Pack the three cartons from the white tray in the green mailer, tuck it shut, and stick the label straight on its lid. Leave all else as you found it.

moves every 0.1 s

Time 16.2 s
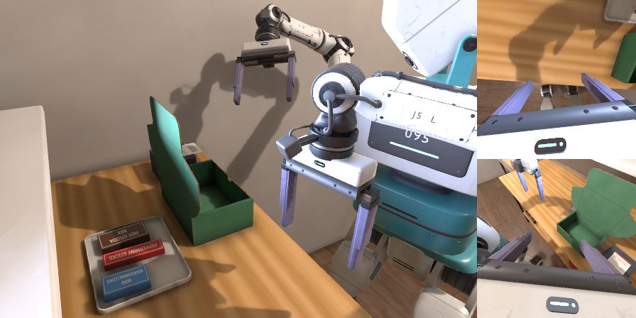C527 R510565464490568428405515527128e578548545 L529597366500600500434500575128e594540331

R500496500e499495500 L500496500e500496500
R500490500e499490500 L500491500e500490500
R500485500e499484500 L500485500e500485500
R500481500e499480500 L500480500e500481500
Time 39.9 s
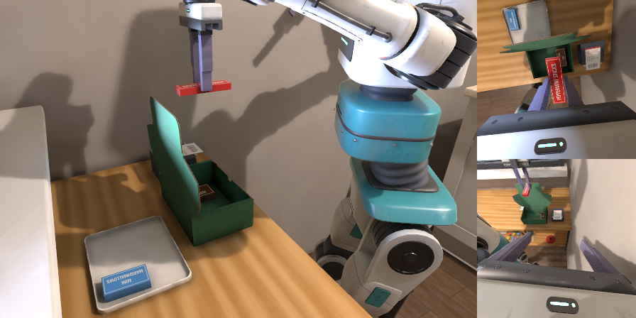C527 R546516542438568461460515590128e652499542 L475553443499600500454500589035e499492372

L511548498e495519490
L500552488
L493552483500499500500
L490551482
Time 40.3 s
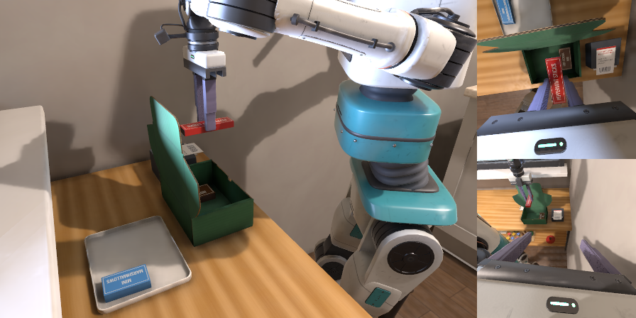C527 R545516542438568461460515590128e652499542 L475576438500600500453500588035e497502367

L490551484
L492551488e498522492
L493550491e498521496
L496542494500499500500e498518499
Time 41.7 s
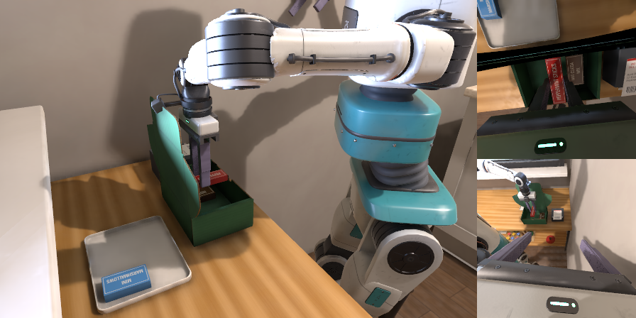C527 R545516542438568461460515590128e652499542 L471608432500600500452500588035e495519365

L500534501
L499534500
L500531500
L500524500e499511506
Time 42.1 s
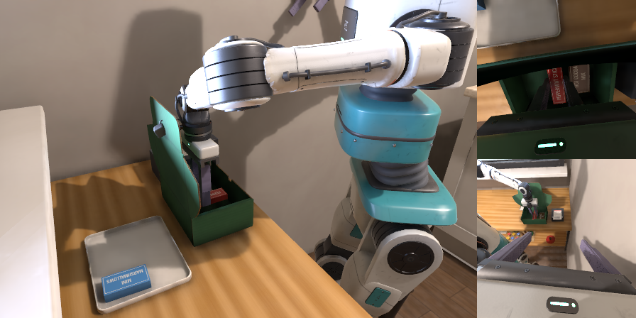C527 R545516542438568461460515590128e652499542 L471622432500600500452501588035e494527367

L500517500500500500508e500507503
L500509500e500502501
hold
hold
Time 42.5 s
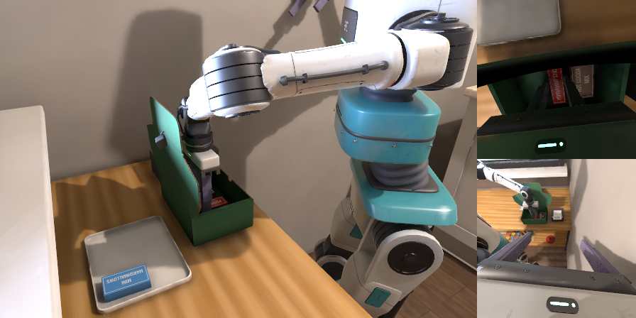C527 R545517542438568461460515590128e652499542 L471627432500600500452500588039e494528368

hold
hold
L500489500
L500476500
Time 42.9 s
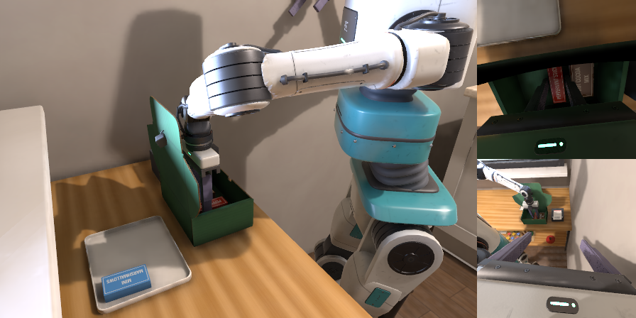C527 R545516542438568461460515590128e652499542 L471625432500600500452501588043e494527368

L500464500
L500456499500500500523
L500451500
L501450499e504472492
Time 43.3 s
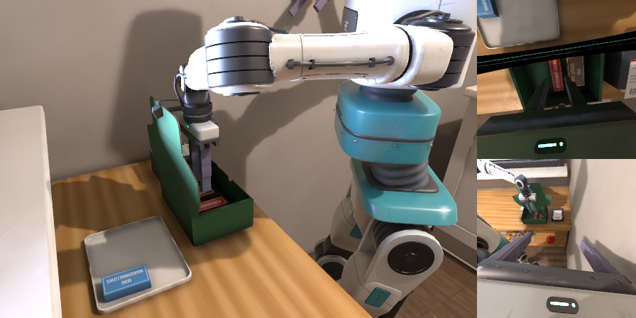C527 R545516542438568461460515590128e652499542 L471607432500600500452500588043e495519364

L502448498500500500500
L503447495
L506448490
L509450485
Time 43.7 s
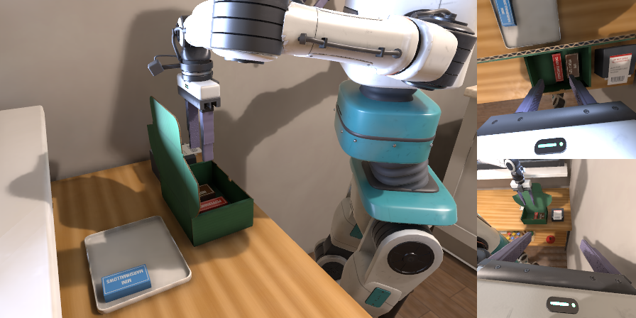C527 R545516542438568461460515590128e652499542 L472586431499600500452499588066e498507359

L514457477500501499500e515479477
L518465468
L521479459499501500500
L521492454499501500500
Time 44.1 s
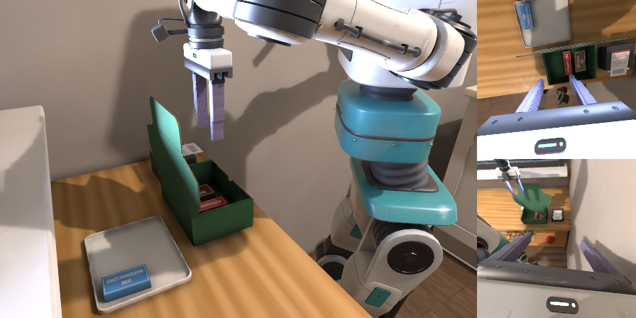C527 R545516542438568461460515590128e652499542 L479568419499600501453499588066e507501346

L517500450
L510503448500501499500
L497500450
L482494454e521505481
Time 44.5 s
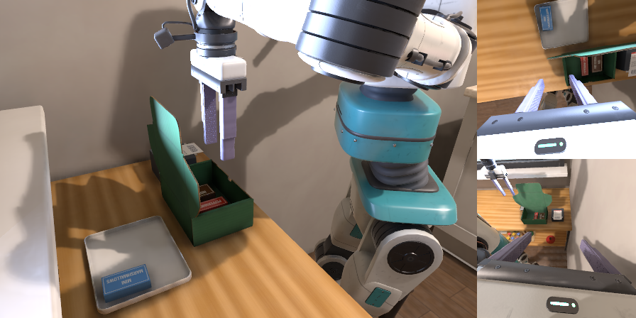C527 R545516542438568461460515590128e652499542 L485568397499600501454499589066e521507328

L467491461
L457492469499501500500
L452497475
L450502479
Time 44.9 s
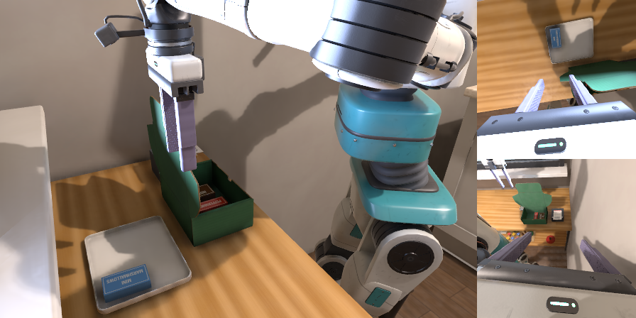C527 R545516542438568461460515590128e652499542 L467565380500600501455499589066e521507328

L451512483499501501500
L454523485e480503518
L461535488499501501500
L469543492499501501500
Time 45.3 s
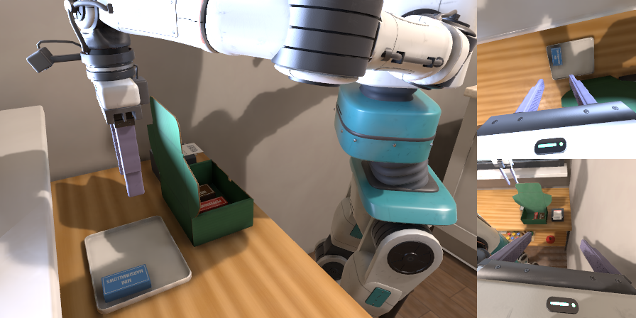C527 R545516542438568461460515590128e652499542 L448574373501600501456500590066e513509335

L477550495
L483553497
L488553498e492519508
L493551499500501501500e492517508
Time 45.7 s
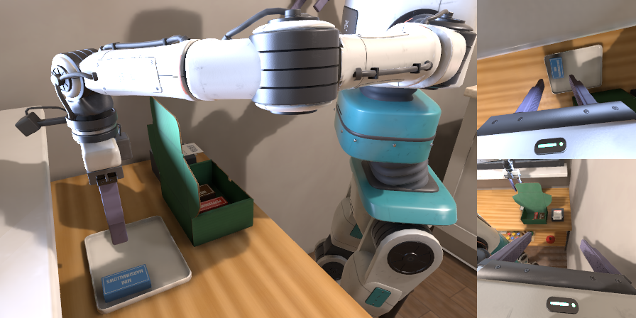C527 R545516542438568461460515590128e652499542 L440596370501600500457500590066e508518340

L497542500
L498531501
L499517500
hold
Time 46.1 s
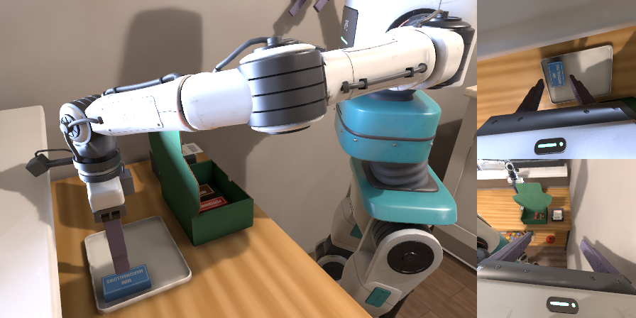C527 R545516542438568461460515590128e652499542 L440610370501600500457500590066e506523342

L500500500
hold
L500501500
L500510500500501500500
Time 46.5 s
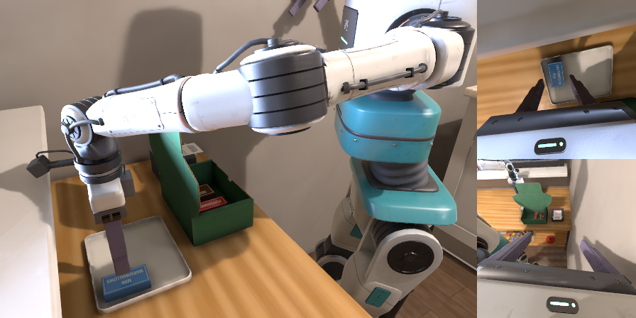C527 R545516542438568461460515590128e652499542 L439611370500600500458500591066e506523341

L500520500
L500525501500501500500
L500525501
L500522501
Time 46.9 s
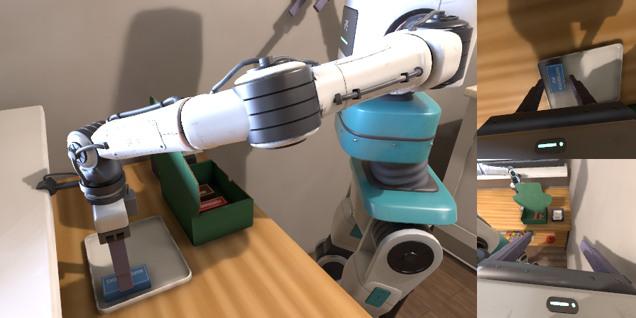C527 R545516542438568461460515590128e652499542 L440621371500600500459500591066e505528343

L500518500
L500510500
L500503500
hold
L500499500500501500479
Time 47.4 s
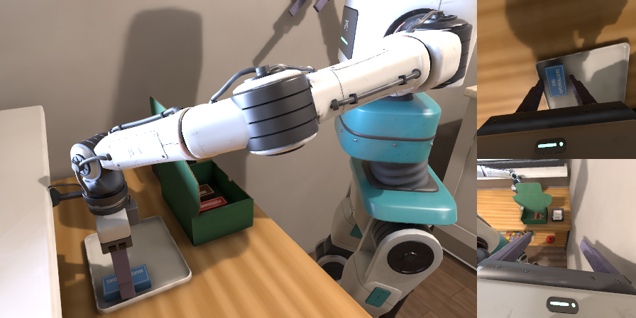C527 R545516542438568461460515590128e652499542 L440625371500600500459500591066e505531344

hold
L500500500
hold
hold
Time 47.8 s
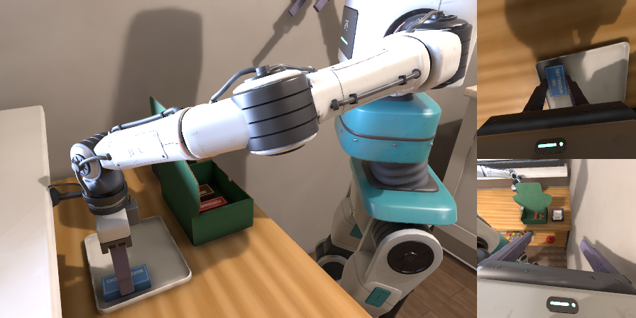C527 R545516542438568461460515590128e652499542 L440625371500600500460500591047e505531344

hold
hold
L500500500500500500497
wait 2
L500490500
L500479500e502487495
L501470500e503483493
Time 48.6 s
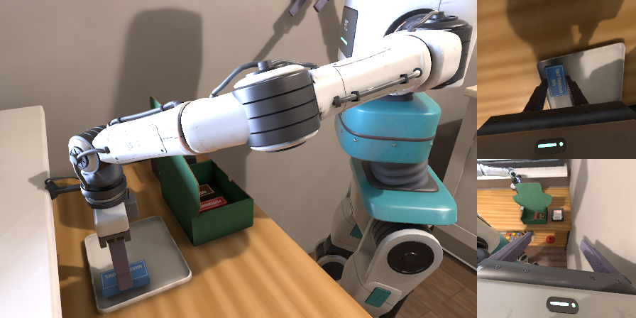C527 R545516542438568461460515590128e652499542 L440621371500600500460500592047e505528343

L505466499e507484489
L517464496500499500500e514483479
L529465494e522482473
L539472494499499499500e527486471
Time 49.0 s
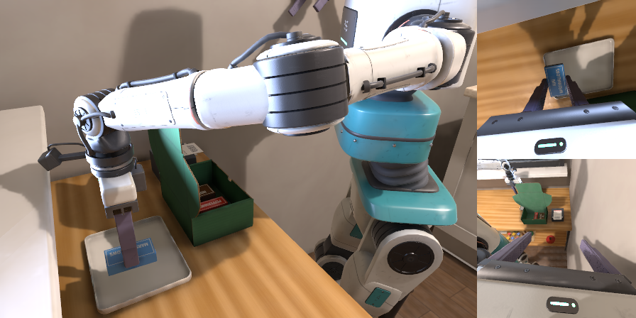C527 R545516542438568461460515590128e652499542 L447605369499600500459500591047e512520335

L546481495e529491472
L549489497500499499500
L551493499500499499500
L551495504499499498500
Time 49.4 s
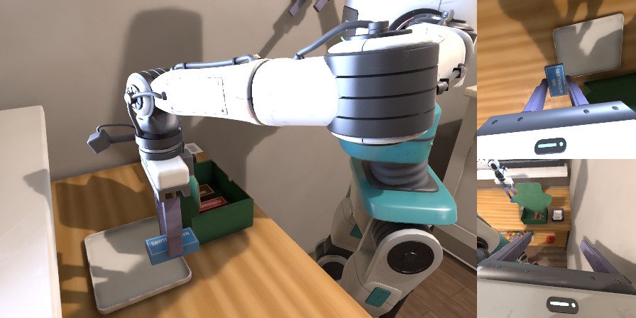C527 R545516542438568461460515590128e652499542 L468599368499600499457501591047e526518322

L550496510499499498500
L547497517500499499500
L543498524500499499500
L534499534e490495507
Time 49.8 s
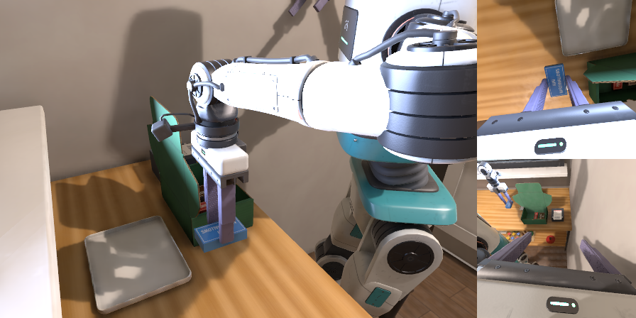C527 R545516542438568461460515590128e652499542 L486597373500600498456502590047e534519318

L523500543500499498500e475493514
L509501547e462494526
L497502549500499499500
L486503548500499499500
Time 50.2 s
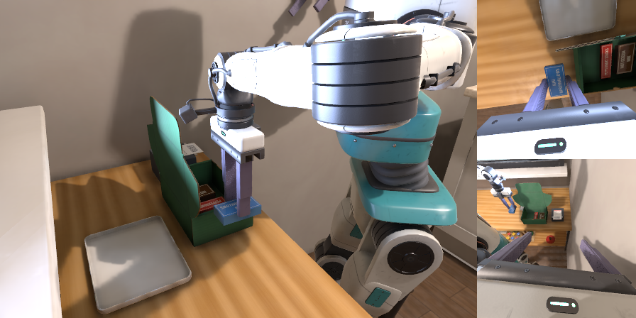C527 R545516542438568461460515590128e652499542 L493598395501600497455503589047e519516328

L479503546500499499500
L476504543500499500500
L475505539500499500500
L479507530500499500500
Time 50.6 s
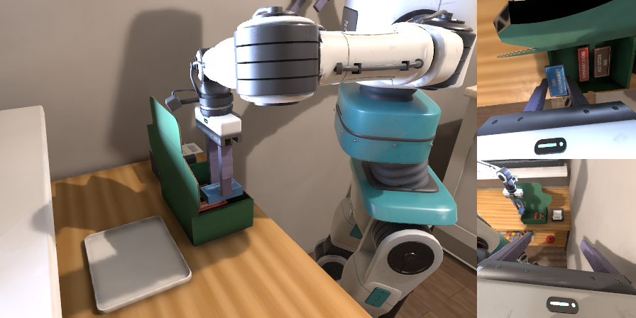C527 R545516542438568461460515590128e652499542 L483599414503600495453505588047e503517346

L484507521500499500500
L492505510
L497502503
hold
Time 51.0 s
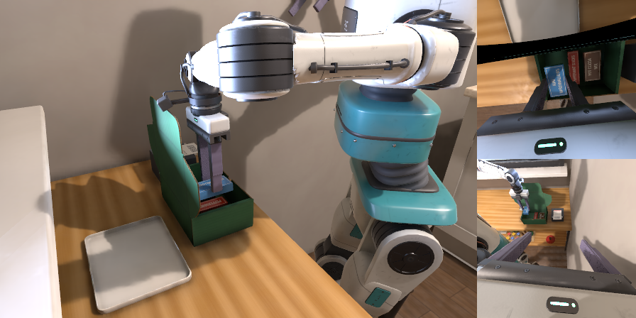C527 R545516542438568461460515590128e652499542 L479602420503600495452506588047e499518353

hold
hold
hold
L500508499500499501500e500500500
L499518500e498505504
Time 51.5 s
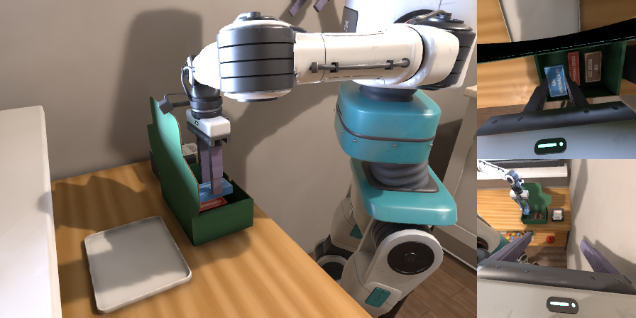C527 R545516542438568461460515590128e652499542 L479604419502600495452505587047e499518353

L499527501e497513505
L500534500e498516504
L500535499e498515505
L500531500
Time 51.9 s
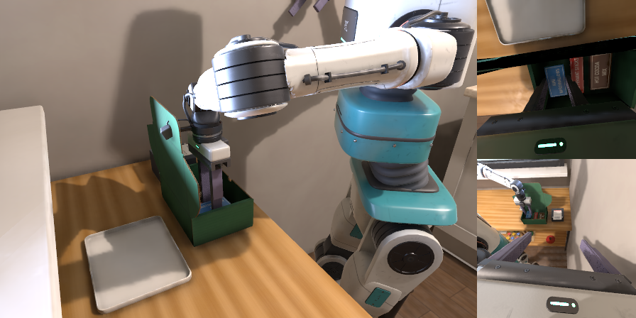C527 R545516542438568461460515590128e652499542 L478618419502600495452505587047e498524355

L500524501500500500500
L500517500500500500508
L500509500
hold
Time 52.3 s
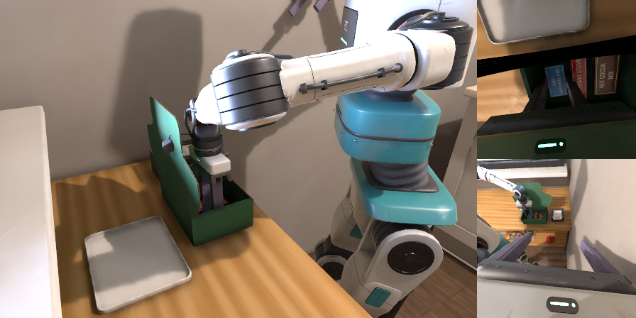C527 R545516542438568461460515590128e652499542 L478625420502600495452505587047e498528357

hold
hold
hold
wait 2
L500491500
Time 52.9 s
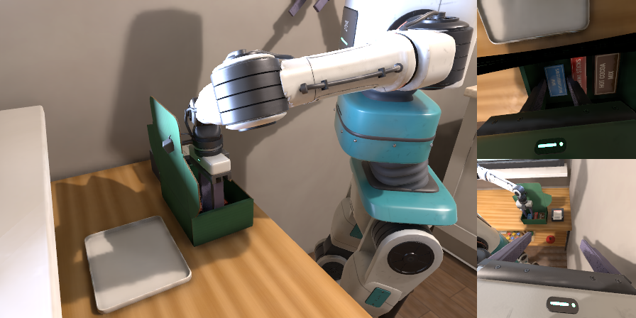C527 R545516542438568461460515590128e652499542 L478625420502600495452505587055e498528357

L499481500
L499471501
L500464501
L500462502
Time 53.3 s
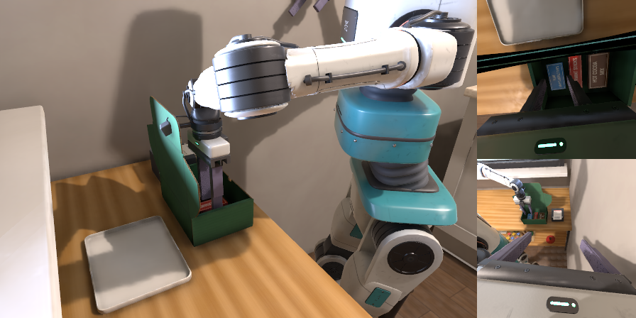C527 R545516542438568461460515590128e652499542 L478615420502600496452505587055e499523354

L500464501e501480499
L499472501
L499482500
L500491500
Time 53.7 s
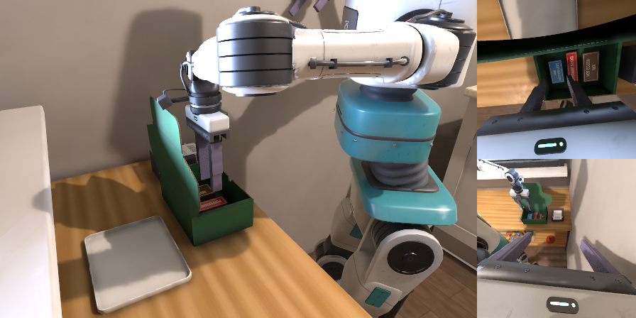C527 R545516542438568461460515590128e652499542 L478600420502600495452505587055e499517354

hold
hold
hold
B496500503
B485500510
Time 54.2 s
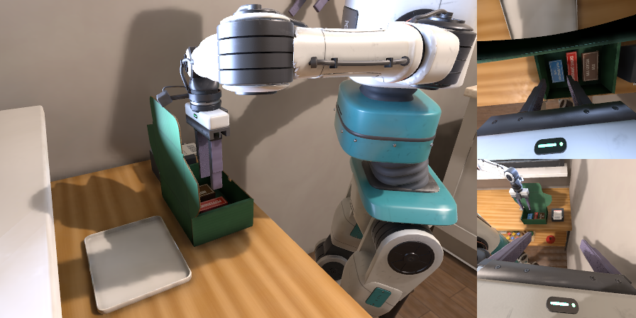C527 R545516542438568461460515590128e652499542 L478600420502600495452505587055e500516353

B471499520
R503499499 B458499529
B448499536
B443498539
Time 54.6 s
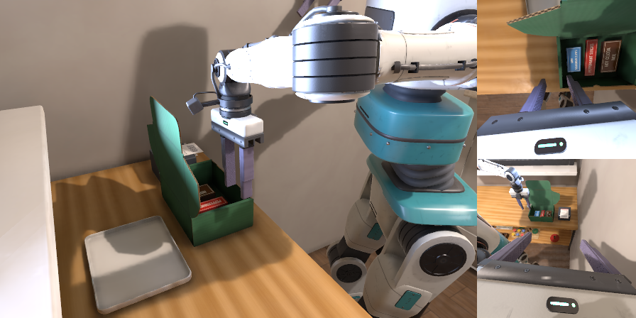C527 R554517536442568456452515586128e660499545 L498600409503600496444505583055e525516344

L500500499 B444498538
B450498534
B460499528
B473499520
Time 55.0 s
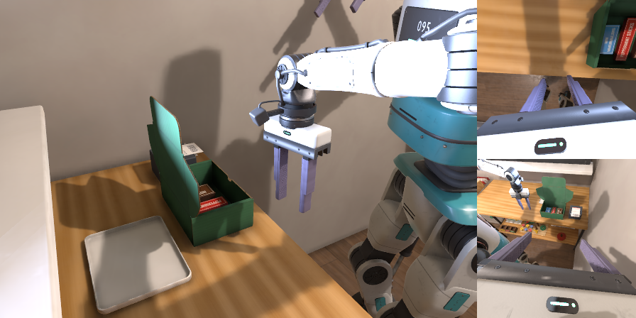C527 R568516530447568450443515581128e672499550 L525599397503600496436505577055e558516335

B488500509
L498501501
L498501501
hold
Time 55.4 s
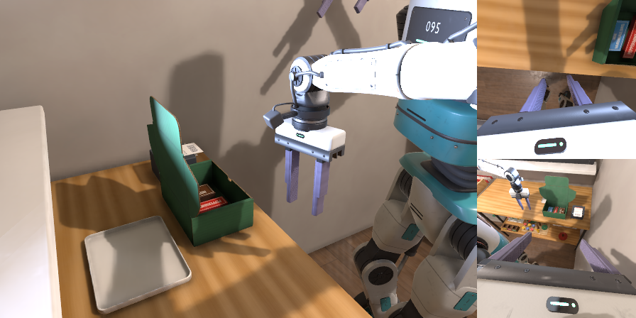C527 R569517529447568449442515580128e673499551 L528600396503600496435505576055e563516335

hold
hold
L500500500
hold
hold
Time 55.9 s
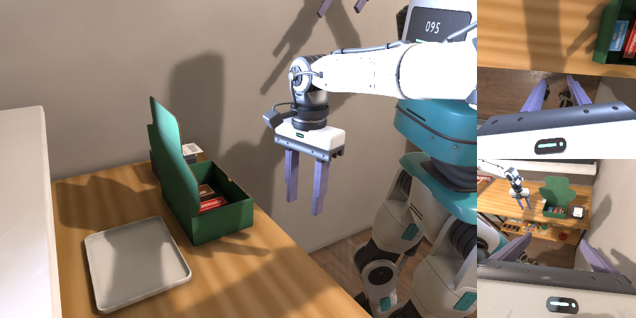C527 R569516529447568449442515580128e673499551 L528600396503600496435505576055e563516335

R501500500512484512486e486536527 L497497501501504501497
R500500500524468524472e468565548 L493495503502508501500
R499500501529463528500e464556540 L490492505503512502500
R499501500529463527460 L488491505504515502500
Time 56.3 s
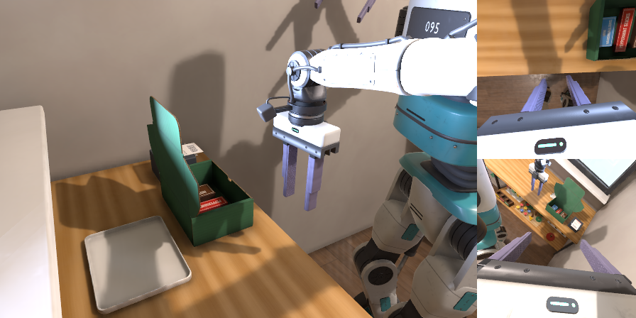C527 R569517529447568449416467543128e663518565 L525597397501600499446501584052e563516334

R500500499529463527460 L488490504504517503497
R500500500529463527460 L488490505504517504500
R500500501529463527460e475521513 L489492505504517504497
R500500500529463528461 L489492505504518504500
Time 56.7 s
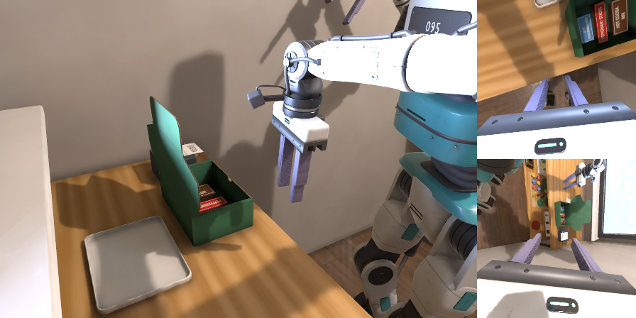C527 R569516529447568449434430474069e652528571 L520593399496600506471493595046e564516333

R500500499529463528500 L490492504503518504500
R500500499528463527486 L491493504503517504500
R500500500528463527500 L491493504503517505500
R499501500527465526500e482510505 L491493504503517506500
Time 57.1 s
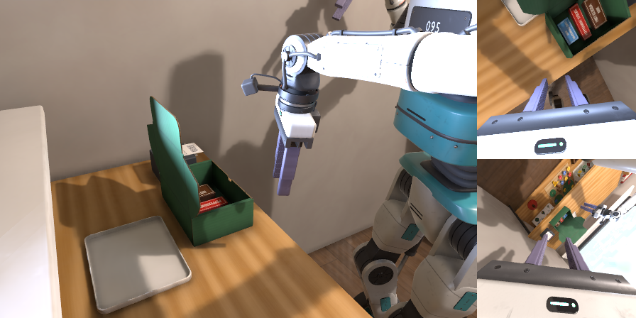C527 R569516529447568449487434426045e644534574 L516590401492599511494488599046e565516332

R492505495517476518500 L491492504503517506500e503497497
R483509489507487510500 L490491505502518506500
R475514483502490508500 L489491504502518506500
R468518479501489510500 L490492504502517506500
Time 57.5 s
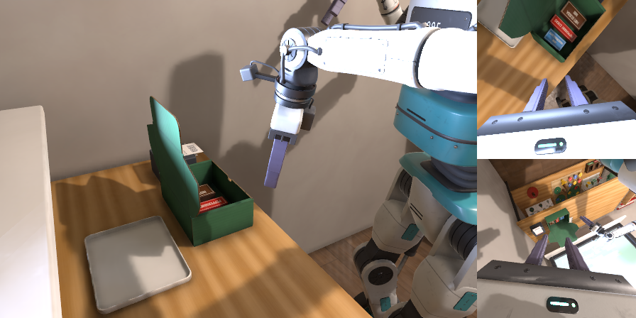C527 R560521523448565444524449418045e641536575 L511586403486597519526485595046e566515331

R463520477502488511500 L490492504502516506500
R461520476503487512500e489500504 L490492505502517507500
R459520476503487512500 L490492505502517507500
R458520476503488512500 L490493504501517507500
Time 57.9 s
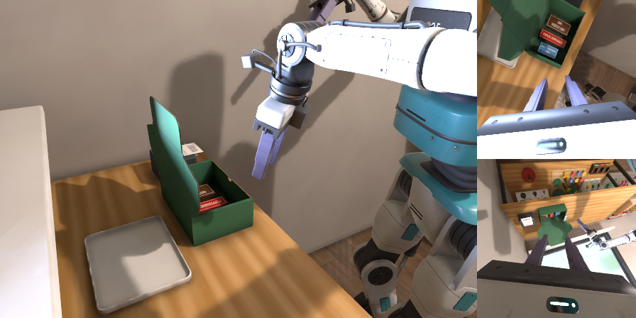C527 R545529514449559437546457422045e636535576 L507583405483595525548486587046e567516330

R458520477504488512500 L490492504501516508500
R458520478505488512500 L491492504501516508500
R457519480507488511500 L491492504500517508500
R457518482508488510500 L490492504500516509500e501498499
